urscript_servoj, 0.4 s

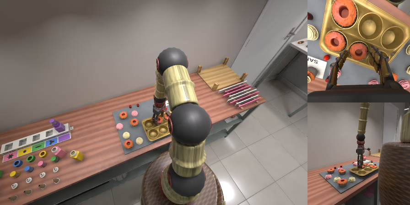R joints 29 26 45 92 1 17 -42, 456 -235 61, 0 0 -100, -21 98 0, 76. Torso joints 422. Camera 36 143 1045, 47 -37 -80, -61 -79 0
servoj([0.5088, 0.4556, 0.7929, 1.6013, 0.0111, 0.2905, -0.7329])
rq_move(108)
set_torso([0.422])

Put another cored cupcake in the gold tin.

servoj([0.5069, 0.4384, 0.7882, 1.6126, 0.0106, 0.3011, -0.7305])
